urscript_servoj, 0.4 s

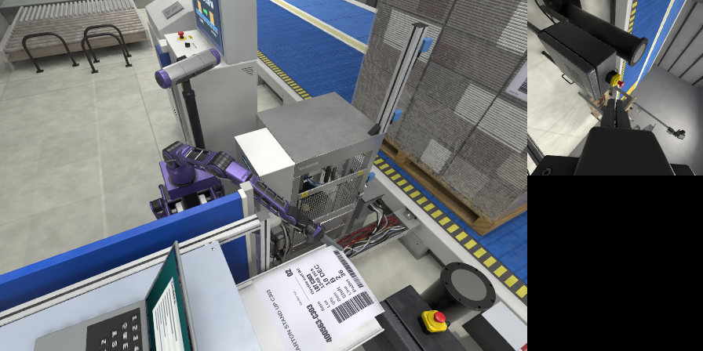R joints -25 64 14 59 -23 -6 -107, 741 486 971, 69 58 -44, 3 58 81, 2. Torso joints 120. Camera 1112 -32 2004, -62 29 -73, 43 90 0
servoj([-0.4431, 1.1097, 0.2377, 1.0321, -0.4053, -0.0962, -1.8664])
rq_move(250)
set_torso([0.120])

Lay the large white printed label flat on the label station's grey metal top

servoj([-0.4295, 1.0038, 0.3074, 1.0322, -0.3049, 0.0225, -1.7341])
rq_move(255)
